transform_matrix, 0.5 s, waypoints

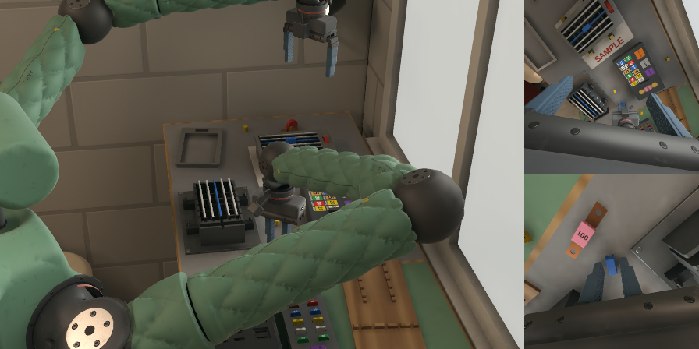R 678 -84 21, 0 0 -100, -29 96 0, 24. L 915 30 341, 0 0 -100, 0 -100 0, 110. Base. Camera -450 -1016 1127, 64 55 -54, 66 -75 1
right matrix: -0.958 -0.288 0.002 0.678 -0.288 0.958 0.002 -0.084 -0.002 0.001 -1.000 0.021; gripper: 0.024
left matrix: 1.000 0.001 -0.002 0.915 0.001 -1.000 0.002 0.030 -0.002 -0.002 -1.000 0.341; gripper: 0.110
base: 0.000 0.000 0.000

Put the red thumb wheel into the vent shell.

right matrix: -0.958 -0.288 0.002 0.678 -0.288 0.958 0.002 -0.084 -0.002 0.001 -1.000 0.023; gripper: 0.000
left matrix: 1.000 0.001 0.000 0.917 0.001 -1.000 0.001 0.032 0.000 -0.001 -1.000 0.339; gripper: 0.070
